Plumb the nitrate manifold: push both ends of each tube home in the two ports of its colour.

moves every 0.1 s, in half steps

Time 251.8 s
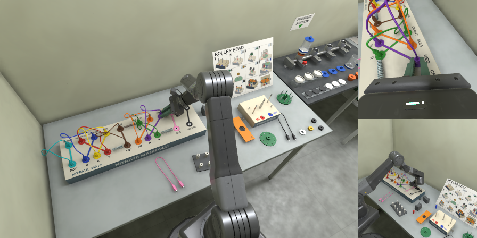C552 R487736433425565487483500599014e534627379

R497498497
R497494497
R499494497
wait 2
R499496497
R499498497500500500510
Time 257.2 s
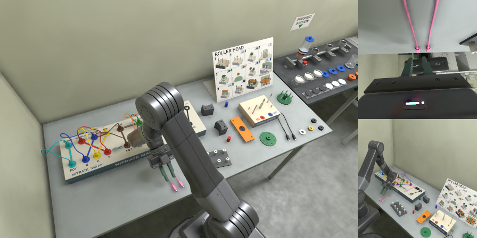C552 R503740346541567438584500555024e493615347

hold
R513512484
R524526469
R524536469500498500500
R518540477
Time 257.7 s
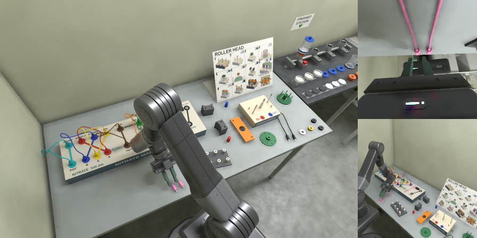C552 R506745341541567438583500555024e491618347

R512536486
R507524494
R503512499
hold
hold
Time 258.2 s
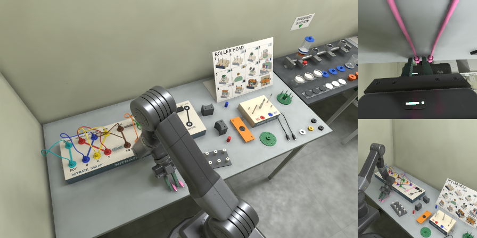C552 R508751339541567438583500555024e488622350

R501498498500500500476
hold
hold
hold
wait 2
R503470503504496506500
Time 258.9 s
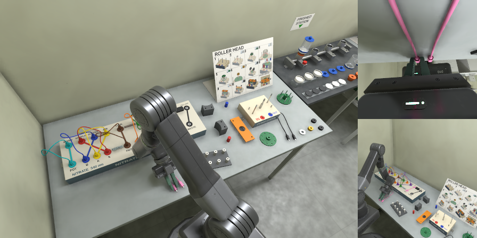C552 R508750339541567438583500555014e488622349

R504440506506492513500
R508428507509488521500
R508430512511484526500
R508434512512482529500
R508440512511482530500
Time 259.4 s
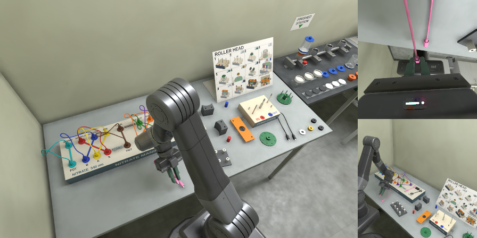C552 R509733342533580449575511565014e504601336

R510442513511482530500
R509444515513482531500
R507444514514482529500
R507442514512482529500
R510442513511482530500
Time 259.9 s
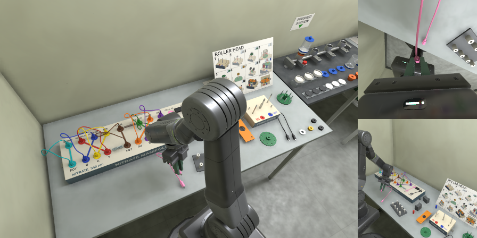C552 R511717346516592464558521579014e524586320

R509442515513482531500
R507444514513482531500
R508444512512482529500
R507444514512482529500
R507442514511482530500
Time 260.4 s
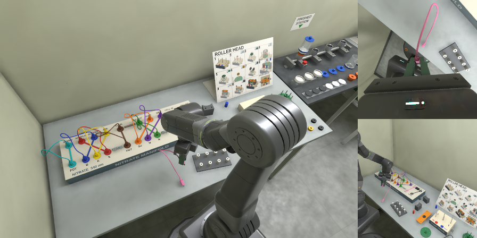C552 R514702350493597477536524590014e543579303

R507442514511482530500
R507444514513482531500
R507444514513482531500
R507444516512482529500
R507444516512482529500
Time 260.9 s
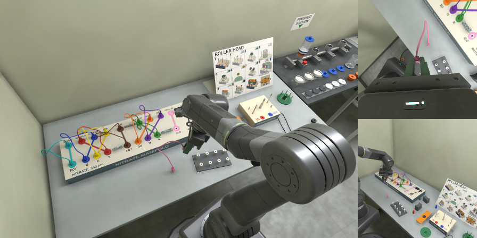C552 R515688353470594485515520597014e553578288

R508444516511482530500
R510444519511482530500
R510450523511482530500
R512472535513482531500
R514498546511484530500
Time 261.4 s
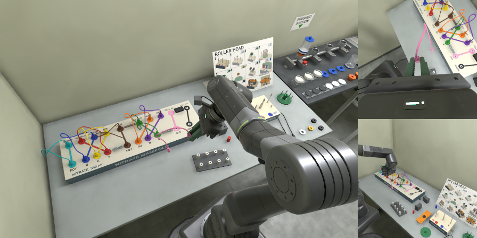C552 R518673359447584489494510599014e553578285

R512540550510486523500
R510576549508488518500
R507590552504494510500
R506588561
R504580571
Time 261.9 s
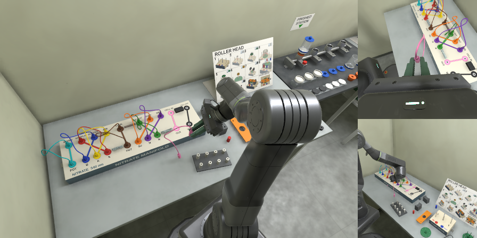C552 R521691375434574488483501599014e551581316

R505572579
R503564583
R502558587
R501556589
R499558588
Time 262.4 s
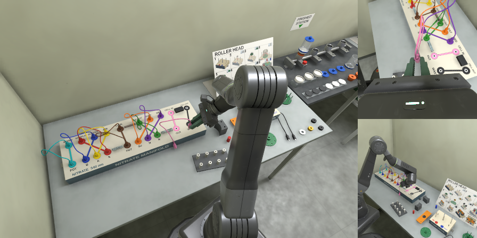C552 R523709399434574488483501599014e551594346

R494566579
R486572568
R468574543
R449570518
R442546500
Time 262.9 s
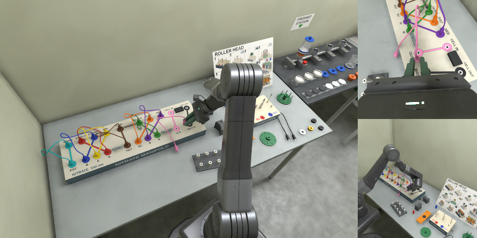C552 R516729414434574488483501599014e547609366

R445518491
R468502489
hold
hold
hold
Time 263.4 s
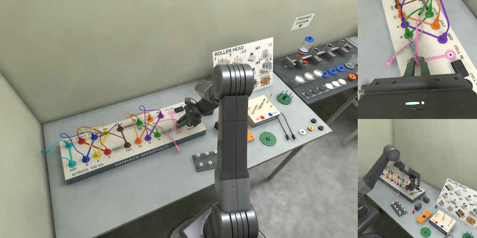C552 R509732413434574488483501599014e543610367

hold
hold
hold
hold
hold
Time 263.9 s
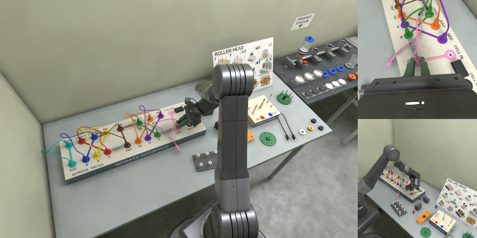C552 R509732414434574488483501599014e543610367

R499496497
hold
R499498497
hold
hold
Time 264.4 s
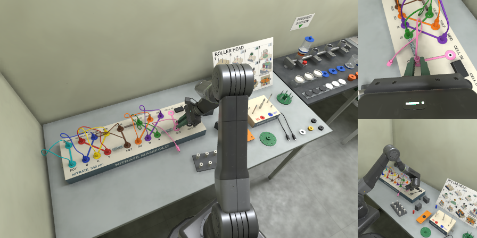C552 R509732414434574488483501599014e543610367

R499498497
R499500497
R497504497
R497512497
R497518497
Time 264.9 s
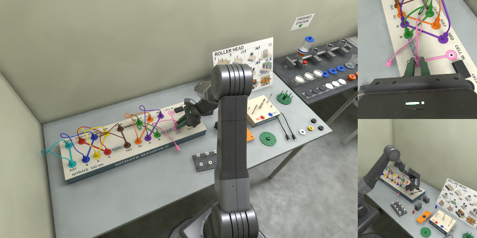C552 R508733413434574488483501599014e543611368

R499522497
R499524497
R499530497
R499536497
R499542497
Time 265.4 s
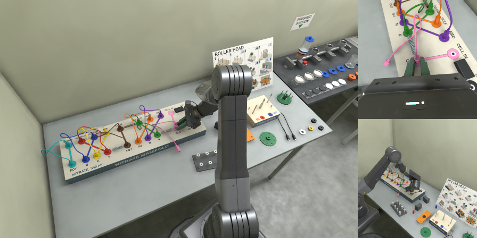C552 R508736413432572488483500599014e543614370

hold
R499530497
R499514497
R499496497
R499492497
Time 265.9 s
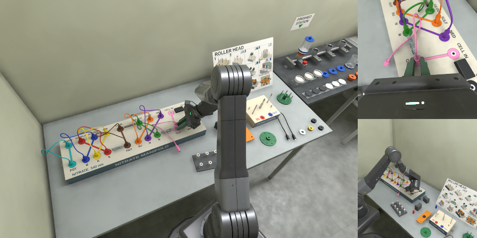C552 R508736413434574488483501599014e543614370

hold
R499492497
hold
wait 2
R499494497
R499496497499500502510
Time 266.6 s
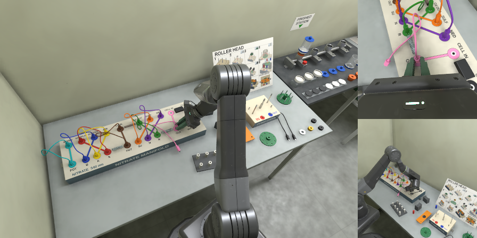C552 R508736413435575489483501599014e542613369

R499498497
hold
hold
R505496498
R523476496
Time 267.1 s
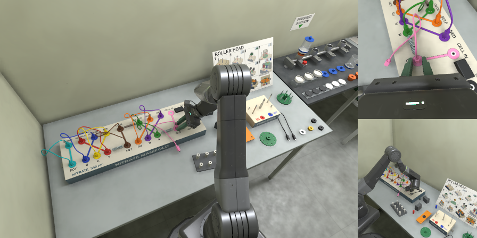C552 R509735413434574488483501599024e543613369

R542458493499502497500
R542464487491510490500
R533478483481518482500
R525488480479522478500
R522492479479522478500
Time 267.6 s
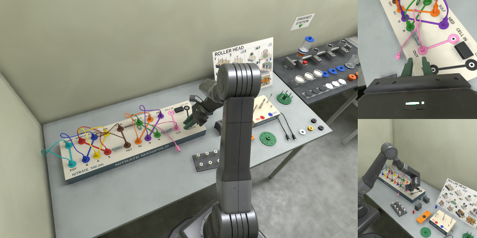C552 R518729410441580487496513599024e546606362

R521494476479522478500
R521496474481524477500
R519498473481524477500
R518498473481522477500
R518498473482522475500
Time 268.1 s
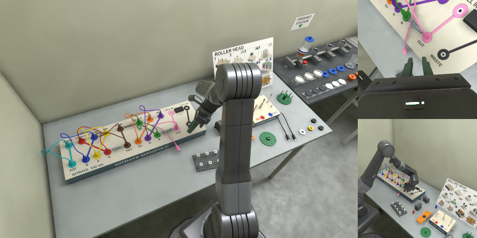C552 R524728403457588481525531592024e543602358

R516498470484524476500
R515498467484524474500
R509500467485522472500
R498502467488520471500
R484502470490518470500
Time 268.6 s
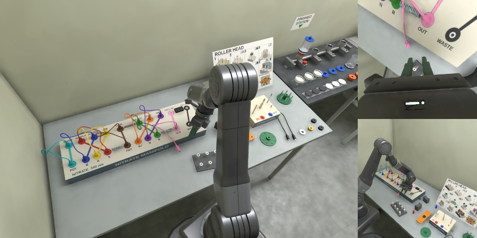C552 R526728395476594476551534579024e539599353

R470500477493518469500
R462502487498518467500
R459504490503520467500
R459504490505520467500
R463506485506520470500
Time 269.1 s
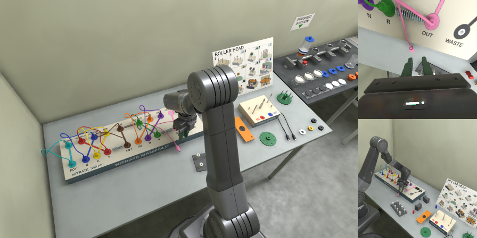C552 R515729392501597478572514568024e525599349

R469510481507518473500
R477510476507512477500
R486510475505508483500
R497508481
R500502494499502497500
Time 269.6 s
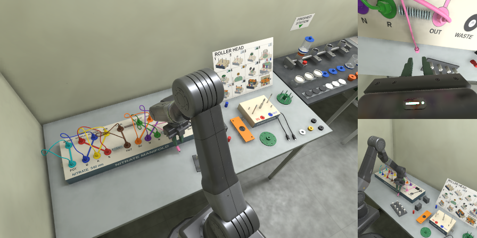C552 R511732387515597481579500561024e517600346

hold
hold
hold
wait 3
R506520491500498500500
R510542487498496499500
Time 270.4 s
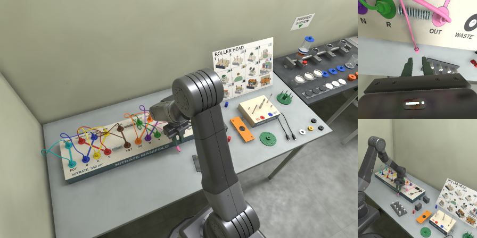C552 R511734387516597480579500561024e516601347

R506552491496496499500
R501548498
R497536503
R493522506501500498500
hold
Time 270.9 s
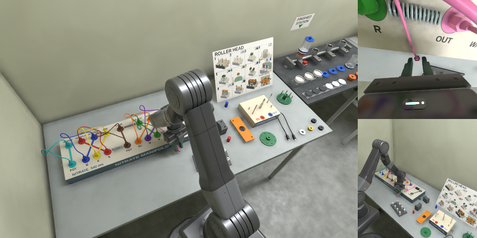C552 R511745387517596478578500563024e511609354

hold
R501500498
R501500498500500500476
hold
hold
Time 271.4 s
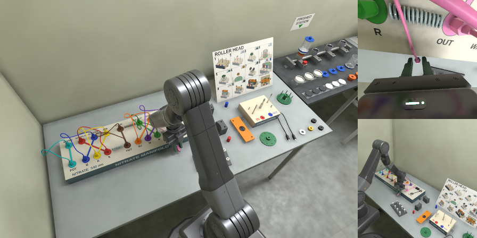C552 R511745387518596478578500563024e511609354

hold
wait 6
R502500501
hold
hold
hold
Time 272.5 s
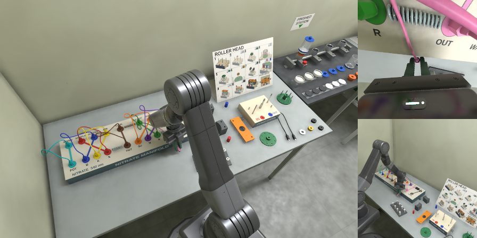C552 R511745387518596478578500563014e511609354

R511470489501496503500
R518442483503492508500
R515426491505484515500
R507424505507478520500
R500426517507474525500
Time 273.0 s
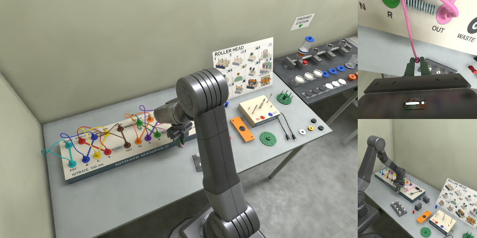C552 R514733386512598483572504570014e520598343

R498430527509472525500
R497438540509472525500
R497446550509474525500
R498456559508474523500
R497466566510472523500
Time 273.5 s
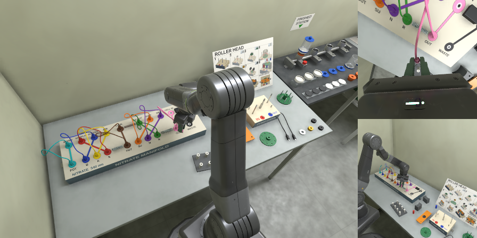C552 R513715398489599492547512587014e531591338

R496476569509472525500
R492482572509472525500
R486492572509472525500
R482502570509474525500
R477514566509474525500
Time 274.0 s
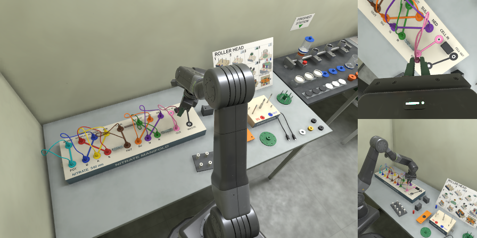C552 R510712418468595495520512597014e535597349

R473522562509474525500
R470530557509472525500
R470538553509472525500
R472548547510474523500
R478556539510476523500
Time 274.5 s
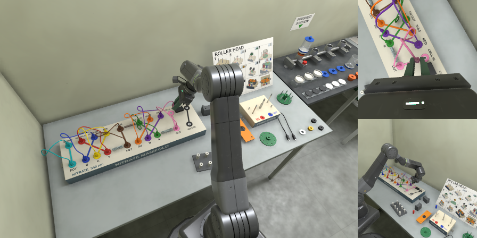C552 R503722434449585491492505600014e535612367

R483554526506484517500
R490548513503492508500
R496528505
R500508500502500501500
hold
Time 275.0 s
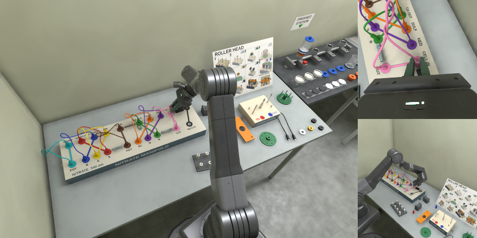C552 R500732439443581490483501599014e535621375

hold
hold
hold
hold
hold
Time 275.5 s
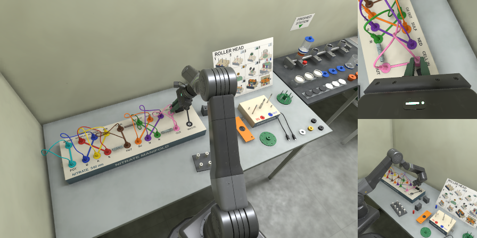C552 R500732439442581490483501599014e535621375

hold
R497498497
hold
hold
hold
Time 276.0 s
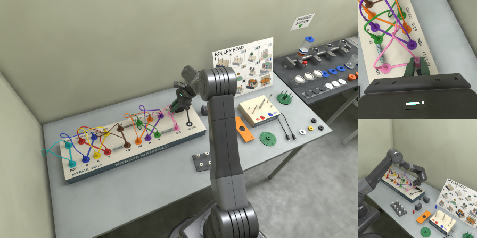C552 R500732439442581490483501599014e535621375

R501502498
R499510497
R499516497
R499522497
R501524498
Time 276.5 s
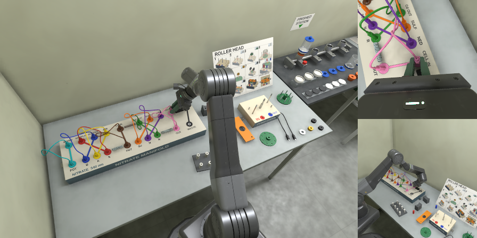C552 R500735439442581490483500599014e535623376

R501530498
R499536497
R499536497
R499536497
R499534497
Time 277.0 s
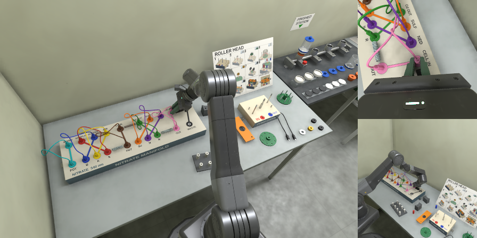C552 R500736439440579490483500599014e536625378

R499514497
R499496497
R499492497
hold
hold
hold
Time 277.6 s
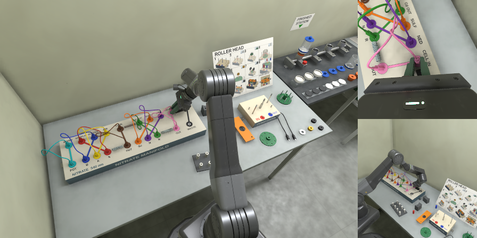C552 R500736439443581490483501599014e535623376

R499494497
R499496497500500500510
hold
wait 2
R501498496
hold
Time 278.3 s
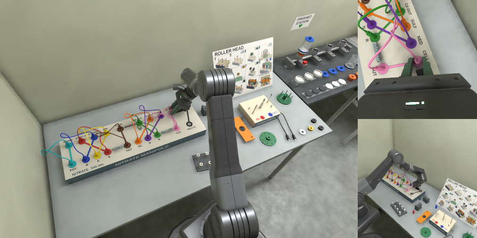C552 R500736439443581490483501599024e535623376

R503496497
R518474499
R538450498499504497500
R555436488493512491500
R562434473488520482500
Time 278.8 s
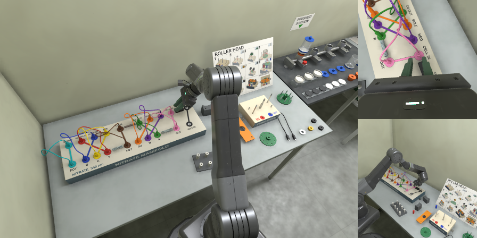C552 R508727438445583490488504599024e539617372

R565438462485524479500
R565446451483524478500
R564456444483524478500
R562462437483524478500
R563468430483524478500
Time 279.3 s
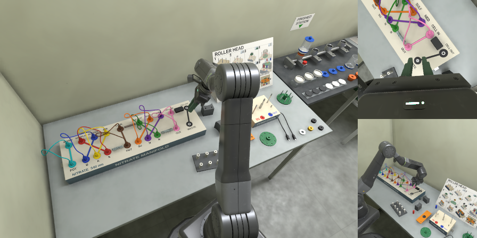C552 R525714425459591488513519597024e544602358

R562474426484524476500
R559478424482524475500
R557480424481524477500
R557484424483524478500
R556484426485522479500
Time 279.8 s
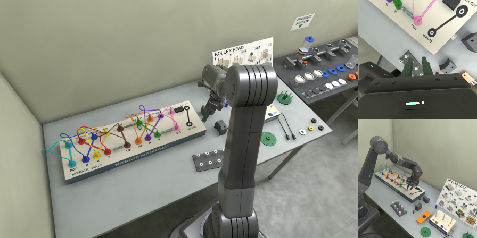C552 R541708404475595480540528587024e547593344

R544486438488518482500
R531490454492512488500
R517494474494506493500
hold
R500500500500500500500
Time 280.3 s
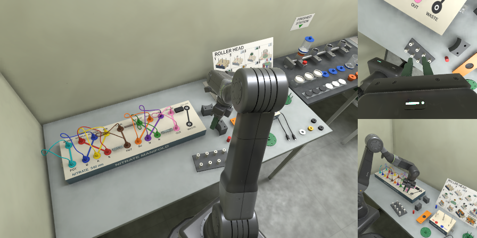C552 R549705394482595476551530580024e548589338

R498500499
hold
B499495500
B497485500
B494474500
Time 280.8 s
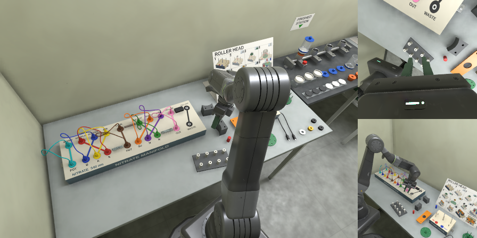C552 R550705395482595476551530580024e551589340

B491464500
B490455500
B489448500
B487442500
B486438500
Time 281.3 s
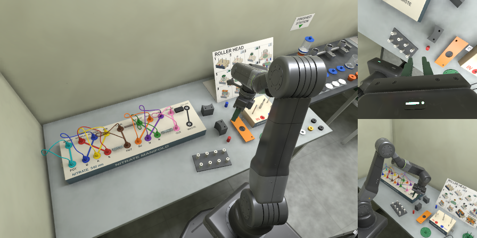C552 R578706408482595476551530580024e575589350

B486436500
B486436500
B486438500
B487441500
B488446500
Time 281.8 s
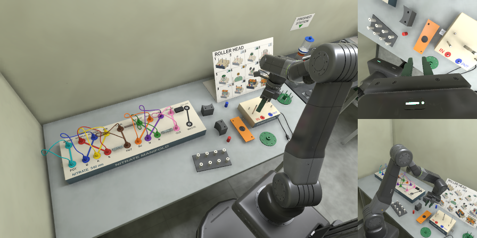C552 R609706423482595476551530580024e606589366

B489453500
B491461500
B494471500
B496481500
B498491500
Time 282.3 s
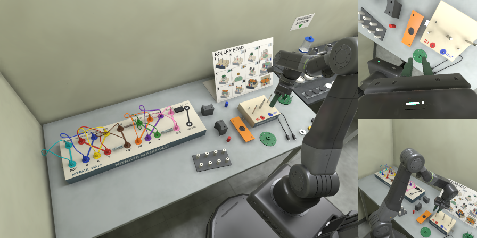C552 R625706430482595476551530580024e624589374

hold
hold
hold
hold
hold
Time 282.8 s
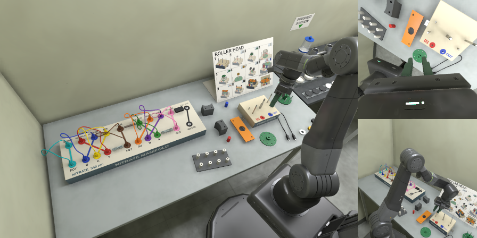C552 R625706430482595476551530580024e625589374

hold
hold
R515510495496506494500
R532522491492514488500
R541530489489520485500
R546534488487522480500
